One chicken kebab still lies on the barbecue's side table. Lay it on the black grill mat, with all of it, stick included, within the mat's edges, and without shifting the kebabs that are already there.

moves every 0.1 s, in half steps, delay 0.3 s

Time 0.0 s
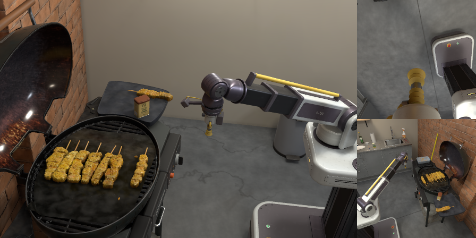C537 R539736552500600500510500599040e560698562

hold
R496502514500502500500
R488508537500506500500
R478514566500508500500
R471518586500512500500
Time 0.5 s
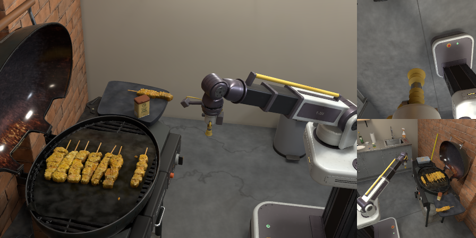C537 R539736552500600500511500599040e559698563

R467520600500514500500
R463522605500514500500
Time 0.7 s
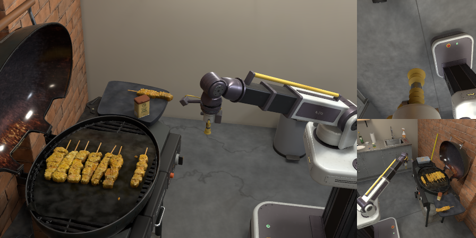C537 R538737556500600500513500599040e559699565

R463524608500514500500
R463524611500514500500
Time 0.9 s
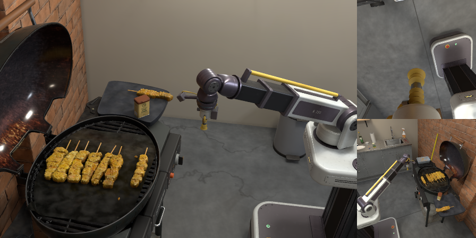C537 R535739565500600500517500599040e557700572

R463524611501514502500
R463522611501514502500
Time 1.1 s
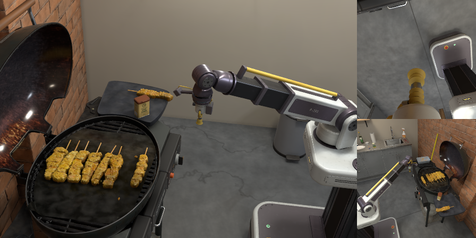C537 R531741575500600500521500598040e554702580

R463524611500514500500
R463524611500514500500
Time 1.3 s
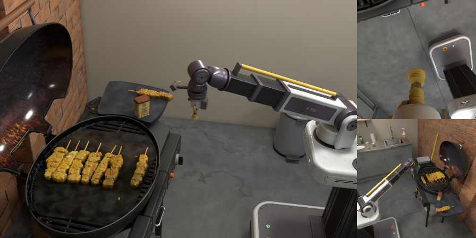C537 R528743586500600499526501597040e551704590

R463524611502514499500
R463522611503514500500
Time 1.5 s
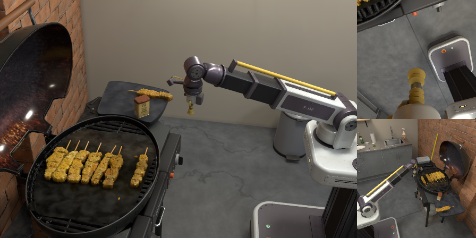C537 R524746596500600500530500595040e548706598

R463522611501514502500
R463522611500514500500
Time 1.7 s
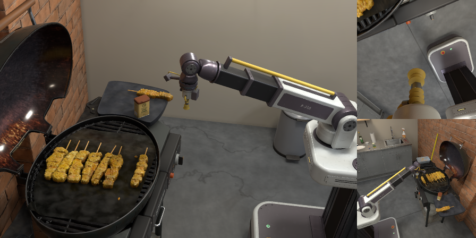C537 R520749610500600499536500593040e543709612

R463522611500514500500
R463524611500514500500
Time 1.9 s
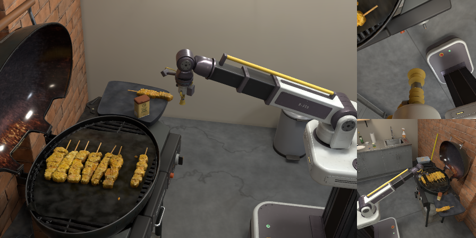C537 R517750618500600500539500592040e541710617

R463524611501514502500
R464524610503514500500
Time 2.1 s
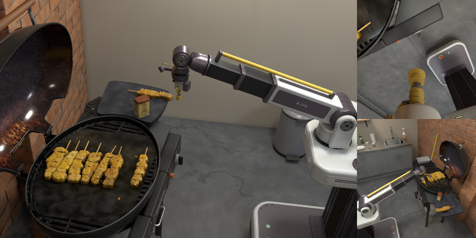C537 R514752629500600499543500590040e538711626

R463524611502514499500
R461526609500514500500
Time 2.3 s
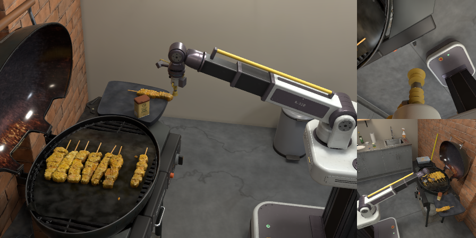C537 R509755642500600499549501587040e533714640

R461530609500514500500
R464534607501514502500
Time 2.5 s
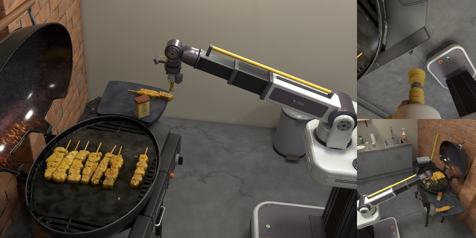C537 R506758653500600500553500585040e529716649

R466538606500514500500
R465540604500514500500
